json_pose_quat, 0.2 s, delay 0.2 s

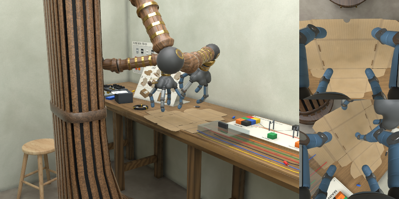R 472 -168 199, -3 54 -84, 96 25 13, 110, tips 0 -65 179, 64 0 179, 0 64 179, -64 0 179. L 424 -1 101, 0 0 -100, -69 73 0, 139, tips 0 79 179, 79 0 179, 0 -79 179, -79 0 179. Base. Camera -650 -1582 594, 51 83 -23, 85 -52 -1
{"right": {"position": [0.472, -0.168, 0.199], "rotation": [0.181, -0.572, -0.770, -0.217], "gripper": 0.110, "thumb": [0.000, -0.065, 0.179], "index": [0.064, 0.000, 0.179], "middle": [0.000, 0.064, 0.179], "ring": [-0.064, 0.000, 0.179]}, "left": {"position": [0.424, -0.001, 0.101], "rotation": [0.000, 0.370, -0.929, -0.002], "gripper": 0.139, "thumb": [0.000, 0.079, 0.179], "index": [0.079, 0.000, 0.179], "middle": [0.000, -0.079, 0.179], "ring": [-0.079, 0.000, 0.179]}, "base": [0.000, 0.000, 0.000]}

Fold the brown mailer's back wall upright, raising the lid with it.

{"right": {"position": [0.526, -0.154, 0.194], "rotation": [0.297, -0.592, -0.718, -0.215], "gripper": 0.111, "index": [0.065, 0.000, 0.179], "middle": [0.000, 0.065, 0.179], "ring": [-0.065, 0.000, 0.179]}, "left": {"position": [0.421, 0.003, 0.054], "rotation": [-0.002, 0.374, -0.928, 0.001], "index": [0.080, 0.000, 0.179], "middle": [0.000, -0.080, 0.179]}}
